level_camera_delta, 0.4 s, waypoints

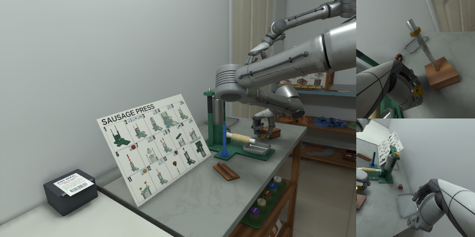R 431 149 1308, 0 100 0, -100 0 -8, 45, tips 14 20 134, 25 81 135, 7 81 135, -11 43 71. L 379 426 1027, 0 100 1, 63 0 -78, 24, tips 15 -29 134, 26 -70 136, 6 -68 135, -11 -44 66. Base. Camera 1202, -2 30 96, 100 7 0

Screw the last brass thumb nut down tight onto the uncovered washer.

R500500500499501500501t500500500i500500500r500500500 L473436496500484500485t501485496i499510498m500507498r500498495 B500500499
